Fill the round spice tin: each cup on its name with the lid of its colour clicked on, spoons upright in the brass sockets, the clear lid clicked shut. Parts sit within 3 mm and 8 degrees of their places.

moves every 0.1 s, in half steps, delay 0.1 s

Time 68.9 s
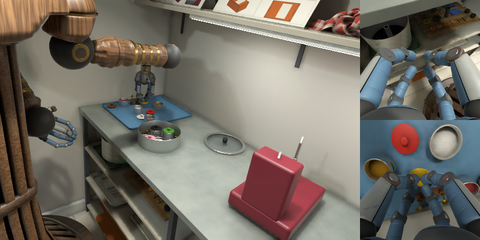C525 R460651641500600501413500549010t500485678i515500679m500515679r486500679e492561543 L379684554584549522551440439029t500525678i524500678m500476678r476500678e384617464

R548462501
R570478502
R574490503
R565498502e505500496
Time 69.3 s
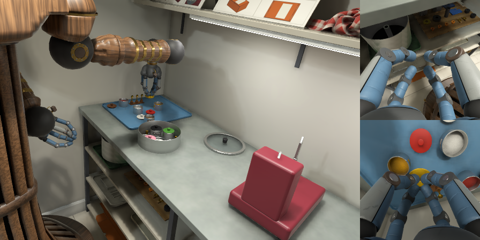C525 R470642642500600501413500549010t500485678i515500679m500515679r486500679e495557541 L379684554584549522551440439029t500525678i524500678m500476678r476500678e384617464

R548504501e501500502
R530506499499500498500
R513504499
hold
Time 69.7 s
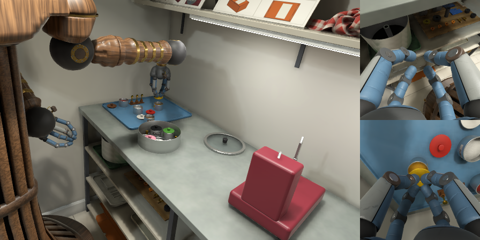C525 R482643642500600500413500549010t500485678i515500679m500515679r486500679e496557540 L379684554584549522551440439029t500525678i524500678m500476678r476500678e384617464

hold
hold
hold
R497516499
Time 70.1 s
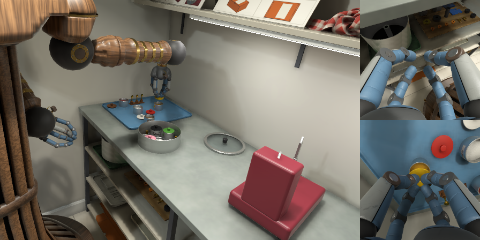C525 R483643642500600500413500549010t500485678i515500679m500515679r486500679e496557540 L379684554584549522551440439029t500525678i524500678m500476678r476500678e384617464

R497534499
R497538499
R498530501
R497524499
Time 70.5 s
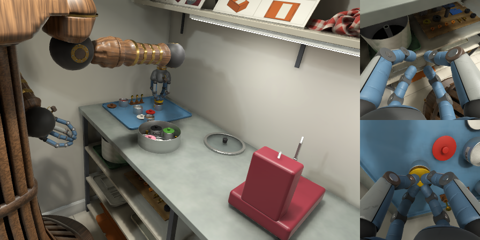C525 R483649642500600500413500549010t500485678i515500679m500515679r486500679e495561540 L379684554584549522551440439029t500525678i524500678m500476678r476500678e384617464

R497516497
R497514499
R497516499e491506506
R499518498
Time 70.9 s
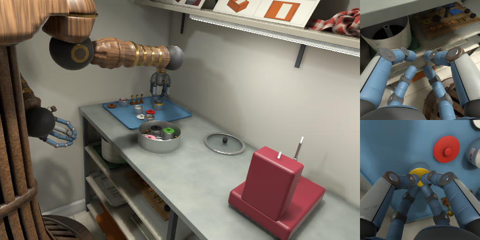C525 R483653642500600500413500549010t500485678i515500678m500515678r486500679e494563540 L379683554584549522551440439029t500525678i524500678m500476678r476500678e384617464

hold
hold
hold
R497498497
R497476497
